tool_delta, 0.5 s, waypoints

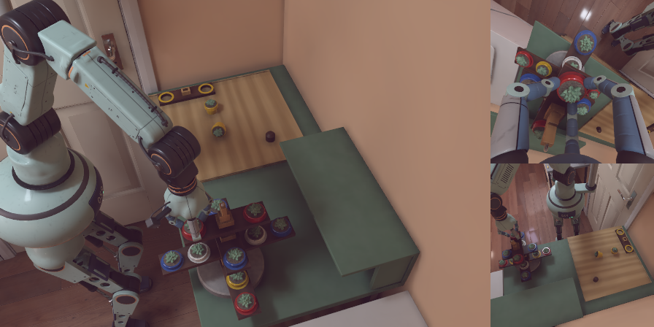R -155 886 575, 1 100 0, -30 0 95, 41, tips 0 -30 145, 24 14 145, -24 14 145. Base. Camera 1130, -3 76 65, 100 4 0

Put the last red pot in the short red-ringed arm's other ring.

R500500506500500500508t500496500i504502500m498502500
